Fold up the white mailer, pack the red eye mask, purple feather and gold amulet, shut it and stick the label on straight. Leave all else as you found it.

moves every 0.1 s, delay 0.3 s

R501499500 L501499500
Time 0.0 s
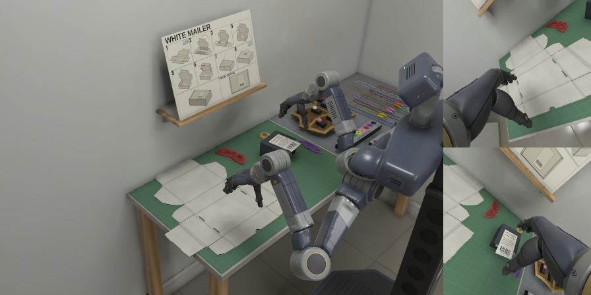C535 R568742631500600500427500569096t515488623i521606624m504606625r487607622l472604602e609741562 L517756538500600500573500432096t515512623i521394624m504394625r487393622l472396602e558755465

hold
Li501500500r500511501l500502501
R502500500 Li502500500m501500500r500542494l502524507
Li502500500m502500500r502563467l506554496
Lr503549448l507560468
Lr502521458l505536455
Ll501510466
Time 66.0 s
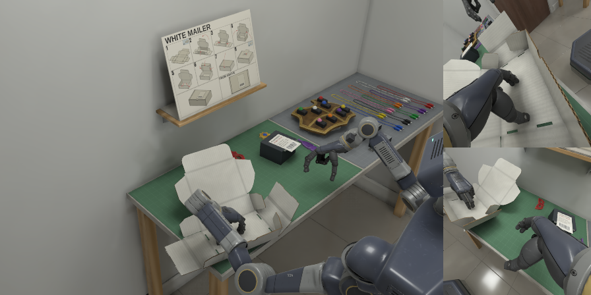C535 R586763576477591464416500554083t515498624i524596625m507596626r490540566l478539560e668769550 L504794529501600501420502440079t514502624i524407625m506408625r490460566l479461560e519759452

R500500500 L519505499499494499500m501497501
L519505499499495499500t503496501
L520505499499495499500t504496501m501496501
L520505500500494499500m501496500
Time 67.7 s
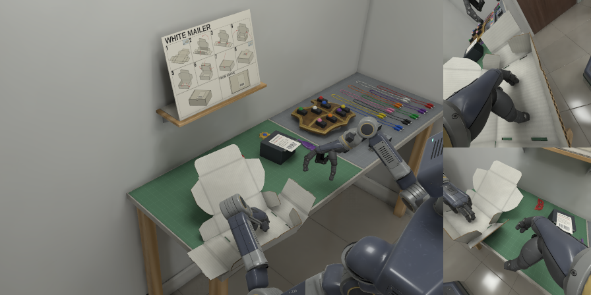C535 R585763577476590464417499555083t515498624i524596625m507596626r490540566l478539560e667769550 L526794530500600502436501423078t515499624i524407625m506405626r490460566l479461560e526773443

R462502532487517507500e462496497
R459508527485517506500e460496493
R459514520485516505500e461497490 Lt503496500m500501500
R461519511486513503500e465497488
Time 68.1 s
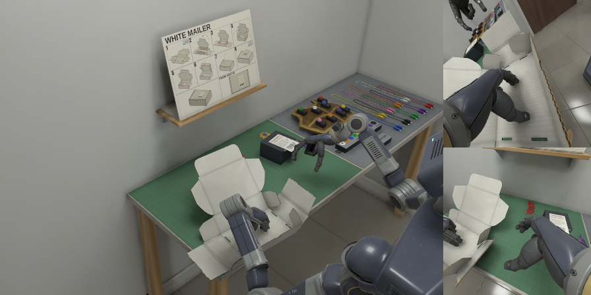C535 R572760590460582460429500571083t515498624i524596625m507596626r490540566l478539560e655768550 L526794530500600502436501423078t515499624i524407625m507406625r490460566l479461560e526773443

R465521503487510502500e470497488
R472518499490507501500e477498490 Lt503496501
R482513497494505500500e485499493
R492506498497502500500e493499496
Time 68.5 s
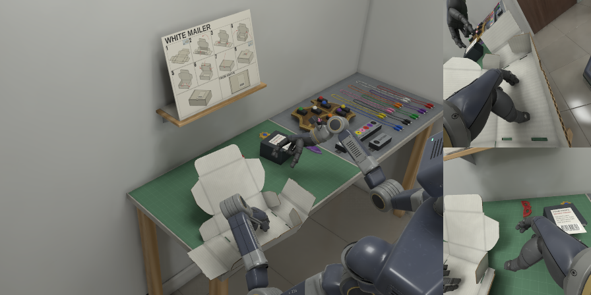C535 R554765599445569453446514583083t515498624i524596625m507596626r490540566l478539560e638766547 L526794530500600501436501423078t515499624i524407625m506406625r490460566l479461560e526773443

R498502498499501500500 Lt503497501m500502501
hold
hold
L501505498
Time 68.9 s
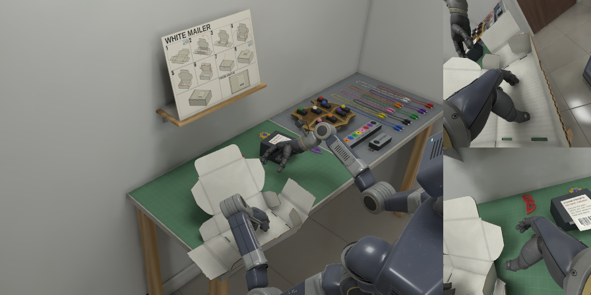C535 R545771598441562449452523585083t515498624i524596625m507596626r490540566l478539560e631765544 L526794530500600501436501423078t515499624i524407625m506406625r490460566l479461560e526773444

hold
Lt503497500
R501499500 Lm500502500
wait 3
R486497486 L501510498
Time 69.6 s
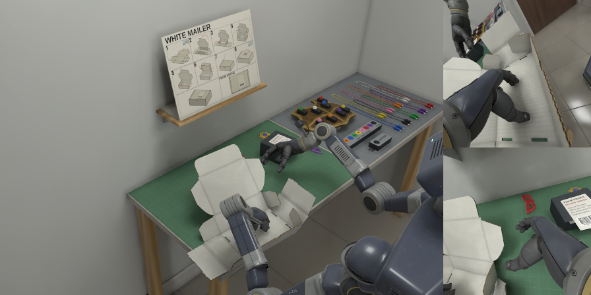C535 R545771598440563450452523585083t515498624i524596625m507596626r490540566l478539560e631765544 L526794530500600502436501423078t515500624i524407625m506406625r490460566l479461560e526773443

R472495473 L501515498
R471494468501500500500 L501516497t502496501
R479492470502500501500 L500516497t502495501
R495486471503499502500 Lm501501501
R510481471505499503500 Lt503494501
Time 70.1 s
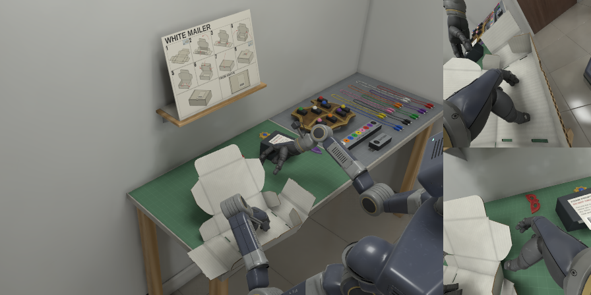C535 R539770593440563450452523585083t515498624i524596625m507596626r490540566l478539560e629766542 L526794530500600502436501423079t515501624i524407625m506407625r490460566l479461560e526773444

R517480470506500504500i500499501 Lt502494501i500499500
R518481470506500504500
R518485470506499504500 Lt502493501
R519491471507499504500 Lm500500501
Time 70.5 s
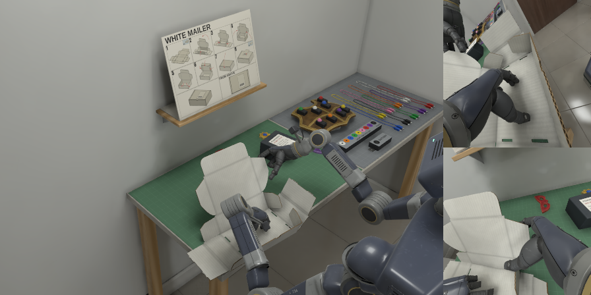C535 R537764580439564453451516586083t515498624i524596625m507596626r490540566l478539560e628771536 L526794530499600502436501423079t515501624i524407625m506407625r490460566l479461560e526773444

R519496473506500503500
R518497475506500503500
R516499477505499503500i500500499
R512501483504499502500 Lt502492502i499500500m500500502
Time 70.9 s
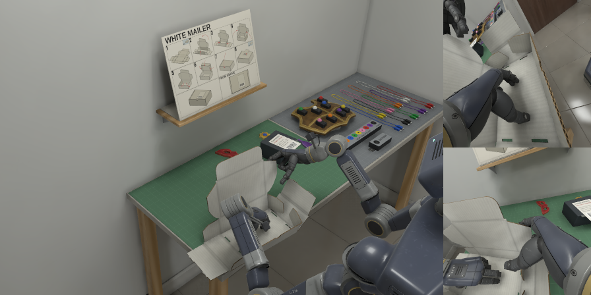C535 R545757567434564460451504587083t515498624i524596626m507596626r490540566l478539560e633780529 L526794530499600502436501423079t515501624i524407625m506407625r490460566l479461560e526773444

R497501503499499499500
R482501523494500497500
R477503532492500496500 Lt502492501
R478505532493500495500i500500501 Li501500500
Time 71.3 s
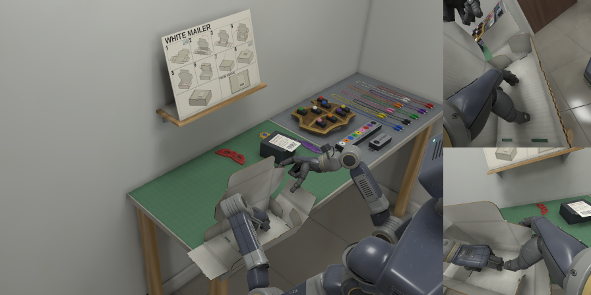C535 R552757557432564465451495587083t515498624i524596625m507596626r490540566l478539560e639787523 L526794530499600502436501423079t515501624i524407625m506407625r490460566l479461560e526773444

R479508532493500496500
R483511532493500496500 Lt501492500
R496511534495501497500
R510510535497501498500
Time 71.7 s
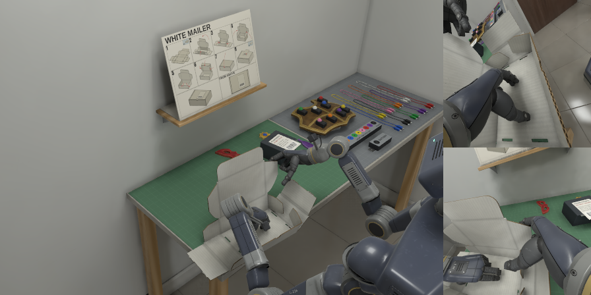C535 R544758568436564458450507587083t515498624i524596625m507596626r490540566l478539560e632779531 L526794530499600502436501423078t515500625i523407625m507407625r490460566l479461560e526773444

R522509534499500498500 Lm500500501
R530507529502498498500e516497513
R537504510510492497500 Lt501491501
R543501490518487495500
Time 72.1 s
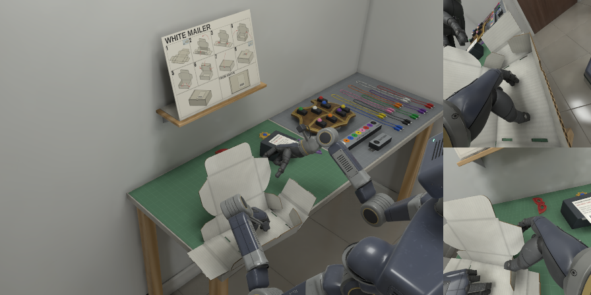C535 R542762583439563453451516586083t515498624i524596626m507596626r490540566l478539560e630772537 L526794530499600502436501423078t515500624i524407625m506407625r490460566l479461560e526773444

R545499478522484494500 Lm500499501
R545499475523483494500
R543502475523483494500
R539505474523484496500
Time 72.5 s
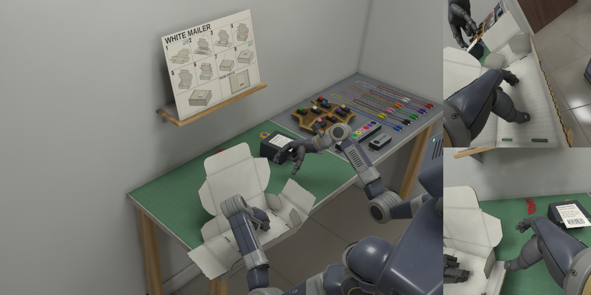C535 R559765588447573457442507581083t515498624i524596626m507596626r490540566l478539560e639774540 L526794530499600502436501423079t515501624i524407625m507407625r490460566l479461560e526773444

R533510472523485502500
R528515471524486507500 Lt501490501
R523521470525487511500 Lm500500502
R519524470525488513500
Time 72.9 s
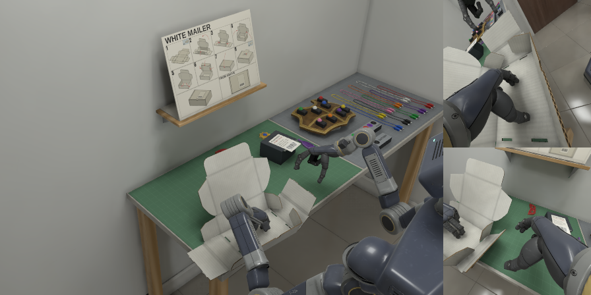C535 R579766577462589475424486564083t515498624i524596626m507596626r490540566l478539560e649783535 L526794530499600502436501423079t515500624i524407625m506407625r490460566l479461560e526773444

R517525471524488514500
R515524474522489513500
R509515485513494508500
R503505496504498503500
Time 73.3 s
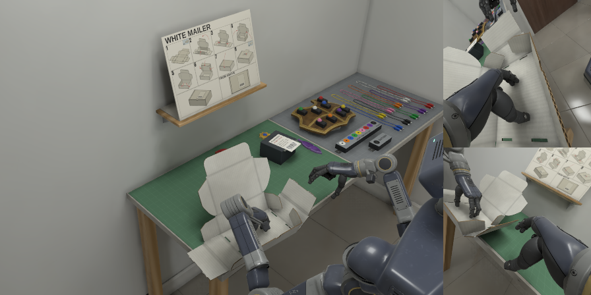C535 R589774565451587501419454537083t515498624i524596626m507596626r490540566l478539560e660796510 L526794530499600502436501423079t515500624i524407625m506407625r490460566l479461560e526773444

Lt501490501
hold
hold
hold
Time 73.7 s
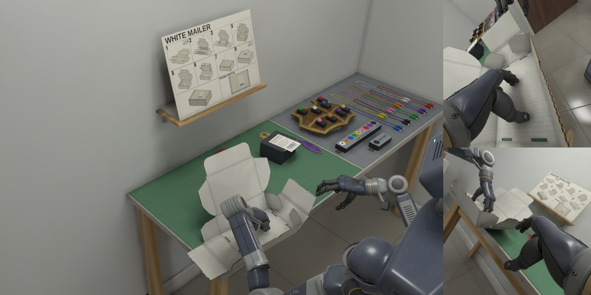C535 R593780558439578514424438517083t515498624i524596626m507596626r490540566l478539560e664799490 L526794530499600502436501423078t515500624i524407625m506406625r490460566l479461560e526773444

R498502501 Lm500500501
hold
R498501501
hold
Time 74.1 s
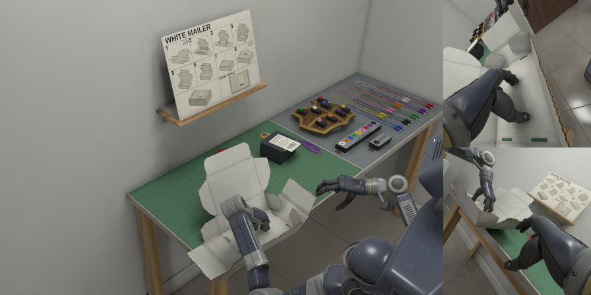C535 R593780558440579513423438517083t515498624i524596626m507596626r490540566l478539560e664799490 L526794530500600502436501423078t515500624i524407625m506406625r490460566l479461560e526773444

hold
hold
R489498492500501499500 Lt501490502
R479496483500502497500
R476494479499503496500 Lm500500501
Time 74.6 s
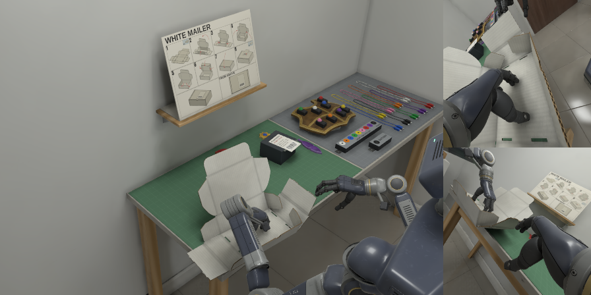C535 R593780558440579513423438517083t515498624i524596626m507596626r490540566l478539560e664799491 L526794530499600502436501423078t515500624i524407625m506406625r490460566l479461560e526773444

R476493480499505496500
R477491480498507494500
R478488480497510494500 Lt501490500
R482491481495515499500
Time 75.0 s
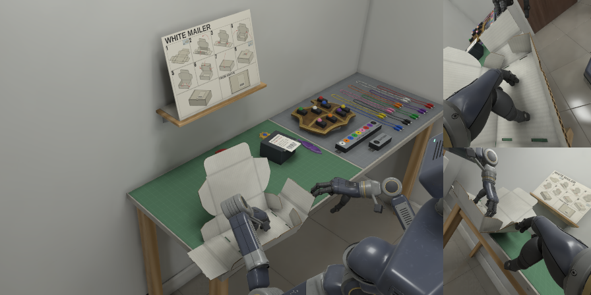C535 R586779553443581514422441520083t515498624i524596626m507596626r490540566l478539560e664799490 L526794530499600502436501423078t515500625i524407625m506407625r490460566l479461560e526773444

R486497481493518506500i500501499
R488502481492520512500
R490505482492521515500
R491506485493519515500 Lm500501501
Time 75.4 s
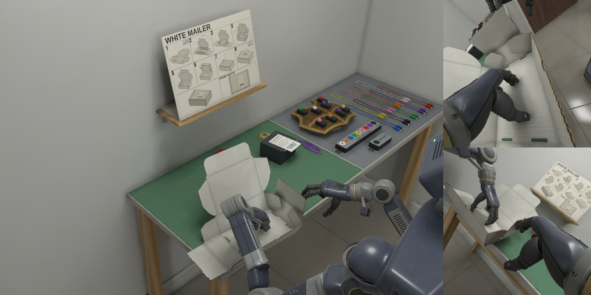C535 R577774544450585519423447535083t515498624i524595626m507596626r490540566l478539560e664799492 L526794530499600502436501423078t515500625i524407625m506406625r490460566l479461560e526773444

R490506487495518513500
R490507489497517513500 Lt502490501
R489507490499517513500
R488506494500515512500i501499501
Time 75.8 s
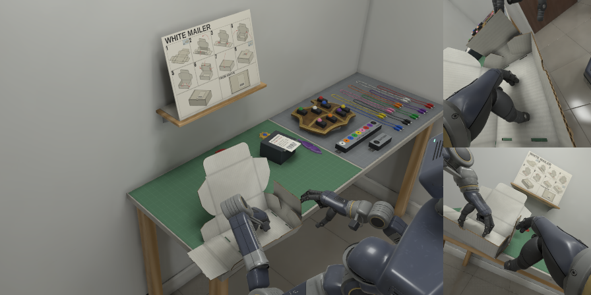C535 R572775536440576526449439561083t515498624i523597625m507596626r490540566l478539560e673798480 L526794530499600502436501423078t515500624i524407625m506406625r490460566l479461560e526773444

R487502505500509507500i501498501
R488500514499503502500
R488500517498500500500i500498500
R488501517
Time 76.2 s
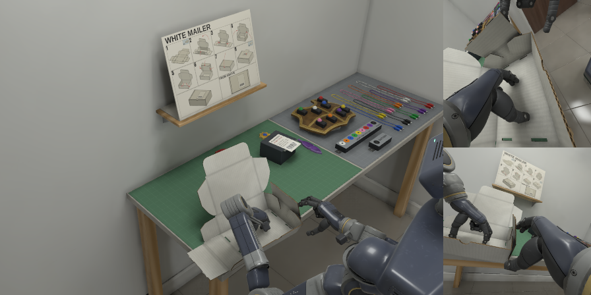C535 R567778532435565540478434572084t515498624i524597625m507596626r490540566l478539560e675797479 L526794530499600502436501423078t515500624i524407625m506406625r490460566l479461560e526773444

R488501516499499500500 Lm501502502
R488500514499498496500
R487499510499494486500
R485500505498490477500i500501500e469494550
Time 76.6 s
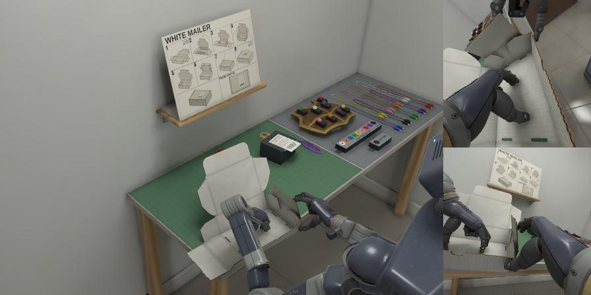C535 R562777538434564540481435573083t515497624i524595625m507596626r490540566l478539560e669799487 L526794530499600502436501423078t515500624i524407625m506406625r490460566l479461560e526773444

R484502501497489473500t500502501
R486504500497491475500
R492503499497495485500t501504501 Lm500502501
hold
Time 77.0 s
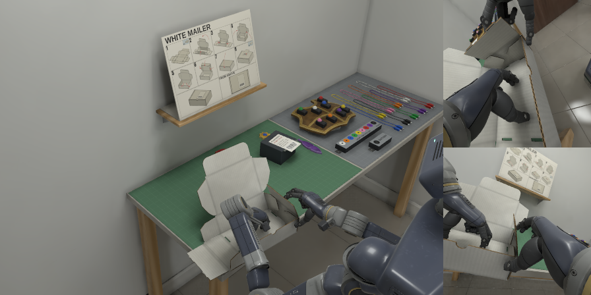C535 R557778542445576533463442572085t515496624i524595625m507596626r490540566l478539560e660798502 L526794530499600502436501423078t515500624i524407625m506406626r490460566l479461560e526773444

Rt501505501i502500501 Lt501489501
hold
R498503500499500499500t501502500
R498504501498502496500t500506501i501497500m500498500l500500499
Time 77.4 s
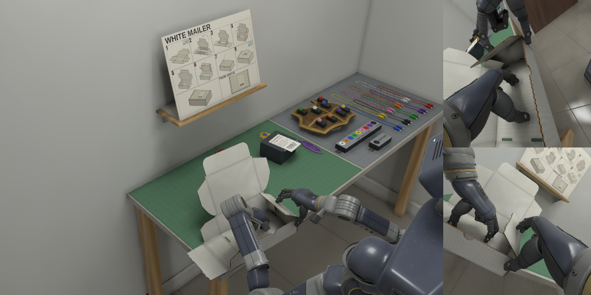C535 R554778542461589526445455570085t515496624i523597625m507596626r490540566l478539560e650793515 L526794530499600502436501423078t515500624i524407625m506406625r490460566l479461560e526773444

R499505502498505493500t500508501i500496500m500497500r500500498l501500498
R500506502497506492500t500507501r500500497l501500497
R500507502497505493500m500498500 L501515498
R500506502498503495500t500506501i500494501m500498500r500501498l500501498 L501510498
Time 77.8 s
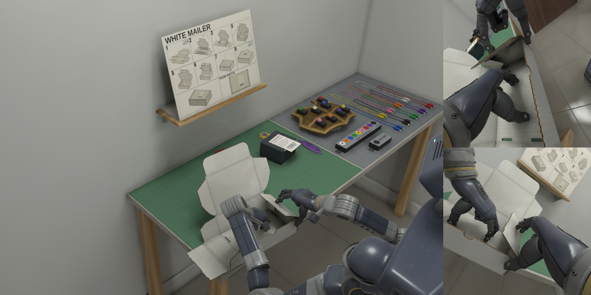C535 R554779542465590526445458572083t515498625i524597626m507595626r490540566l478539559e649793516 L526794530499600502436501423078t515500624i524407625m506406625r490460566l479461560e526773444

Rr500501498l500501498 L501504498
Rr500500497l500500498 L501498499t502490501
Rt499503500i500495501m500501500r500500497l500500498 L502494499t502492501m501504500
Rt500501500i500495501r500501498 L501494499t501499500m500501499
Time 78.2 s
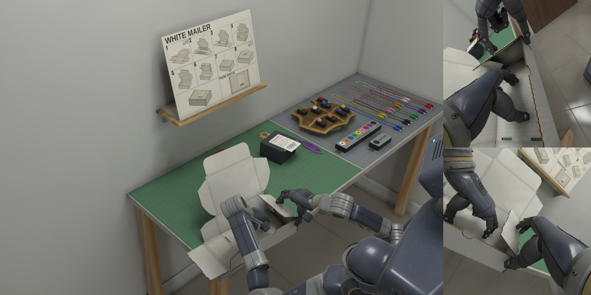C535 R555779542473593526446463576080t516500625i524598625m507592626r490540563l479540556e644790519 L526794529500600502436501423077t515498625i524407625m506405626r490460566l479461560e526773444

Ri500496501m500502500r500501500 Lt499507499m500499499
Rt499500500r500500502l500500501 Lt499509499
Rt500499500l500500502 Lt499507499
Rr500500502 L501497500m500499500
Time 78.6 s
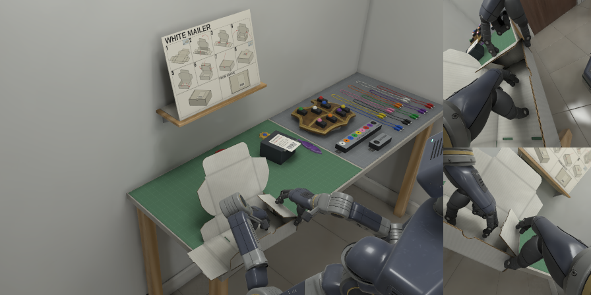C535 R555780542474593526446464576080t515500625i524598625m507592626r490541559l478540554e644790520 L526793529501600501436502423068t516491625i524407625m507408626r490460566l479461560e526773444

Rt500502500 L501486499e493492501
Rt500505500i499494501m500498500r499500500 L499476497
Rr500501498l501500498 L494472493499497498500
Rm500499500 L486473490498493495500
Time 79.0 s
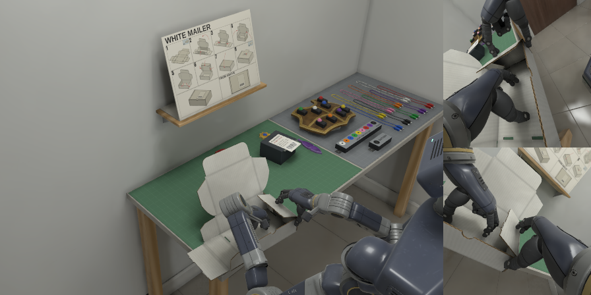C535 R555780542474593526446464576082t515499625i524598625m507593626r490541562l478540556e644790520 L526791529501600501436502423077t515499624i524407625m507407625r490460566l479461560e526773444

Rt500502500 L472477484496487491500
Rt500501500 L461481479495481488500
Ri500495501m500501500r500499501l500500501 L456482475495478487500
Rt500501500i500495500l500500502 L454482474494478486500
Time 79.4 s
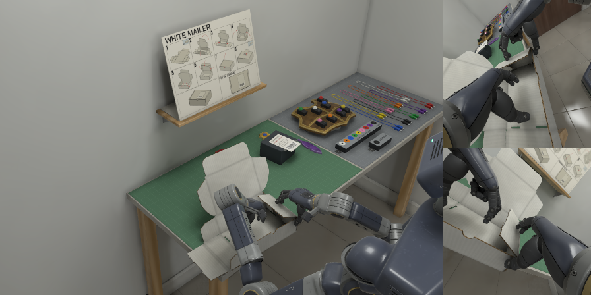C535 R555780542474593526446464576080t515501625i524598625m507592626r490542560l479540554e644790520 L522779526506600500442503418077t515499624i524407625m507407625r490460566l479461560e522768444

Rr500499502 L455482475494479486500e487481489
Rt499500500l500500502 L458483480494478486500e487480491
Rr499500502 L462486489496477486500e490482496
L466489500497477486500
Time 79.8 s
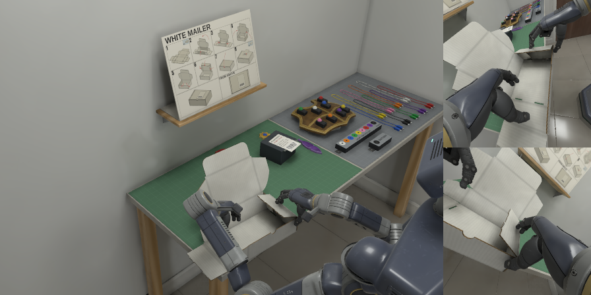C535 R555780542474593526446464576081t515500625i524598625m507593626r491541561l479540555e644790519 L502771515528596496473504404077t515499624i524407625m507407625r490460566l479461560e517763439

Rt500501500l500499501 L470493513499475485500
Rr500500501 L475496523500473485500
L478497528500473485500
Rl501500501 L479498529501473485500
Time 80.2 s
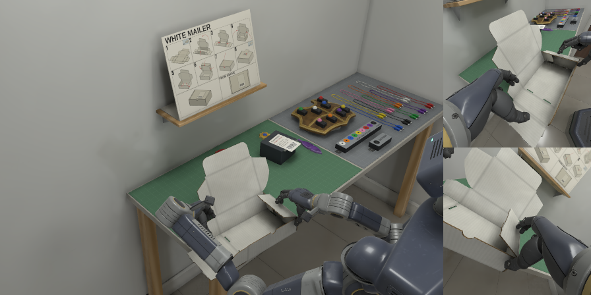C535 R555780542474593526446464576081t515499624i524598624m507593626r490541563l478540557e644790519 L486765513549587505509500400077t515499624i524407625m507407625r490460566l479461560e513754437

Rr500500501 L480499529501473485500
L485498529501475486500
L499498528501482490500
L515498526501489494500
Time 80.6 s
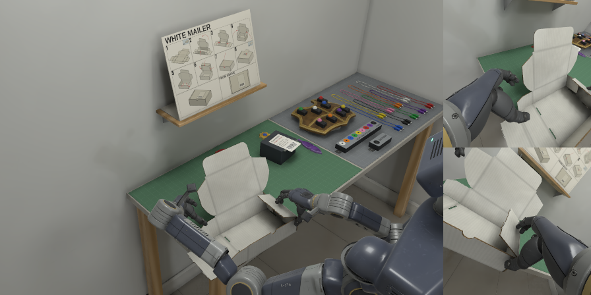C535 R555780543474593526446464576081t515500624i524598624m507593626r490541564l479539558e644790519 L476764526562573528548493412077t515499624i524407625m507407625r490460566l479461560e513752442

L528497522500494498500e507516500
L534495513501498501500
L533490495503500503500
L529487479504500504500
